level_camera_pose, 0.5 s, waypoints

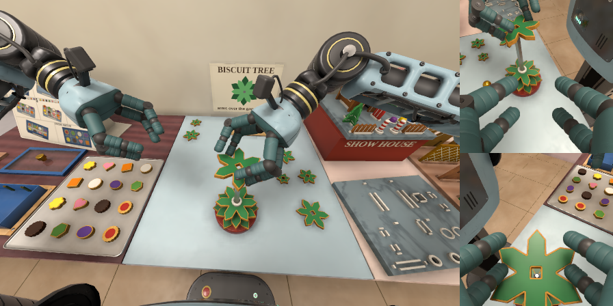R 7 217 176, -70 60 -38, -48 0 88, 52, tips 19 -35 124, 19 33 126, -19 36 124, -19 -38 127. L -157 194 210, 74 60 -31, -39 0 -92, 35, tips 19 26 131, 19 -26 131, -19 -26 131, -19 25 131. Base. Head 3 47. Camera 459, 0 73 68, 100 0 0
R502554294430560462452500588052t500500500i500500500m500500500r500500500 L461548302574560469461500408035t500500500i500500500m500500500r500500500 B500500500 E500500

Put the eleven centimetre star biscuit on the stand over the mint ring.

R502559294434564461449500586052i500499499m500495499r500505499 L473558322578560483479500402035m500499500 E501500
